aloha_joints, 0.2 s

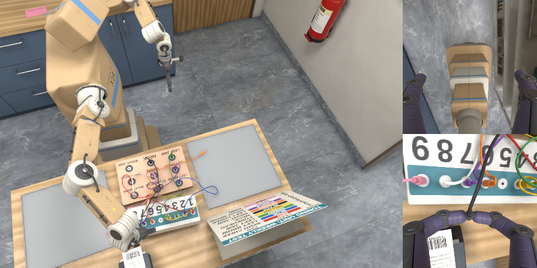R joints 44 109 -76 61 -68 42 50, 111 -711 108, 20 20 -96, 98 -2 20, 6, tips 0 -12 130, 0 11 130. L joints 118 -14 -103 78 -76 30 -87, 347 -19 188, 0 0 -100, 0 -100 0, 126, tips 0 75 146, 0 -74 147. Torso joints 530. Base. Camera 243 -948 1310, 15 46 -88, 97 -25 3
[2.057, -0.249, -1.794, 1.359, -1.327, 0.516, -1.521, 1.00, 0.000, 0.075, 0.146, 0.000, -0.074, 0.147, 0.775, 1.910, -1.319, 1.072, -1.182, 0.742, 0.866, 0.05, 0.000, -0.012, 0.130, 0.000, 0.011, 0.130, 0.530, 0.000, 0.000, 0.000]

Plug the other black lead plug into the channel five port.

[2.057, -0.246, -1.792, 1.365, -1.327, 0.514, -1.518, 1.00, 0.000, 0.075, 0.146, 0.000, -0.074, 0.147, 0.954, 1.983, -1.347, 1.138, -1.238, 0.700, 1.091, 0.00, 0.000, 0.001, 0.121, 0.000, -0.011, 0.116, 0.530, 0.000, 0.000, 0.000]
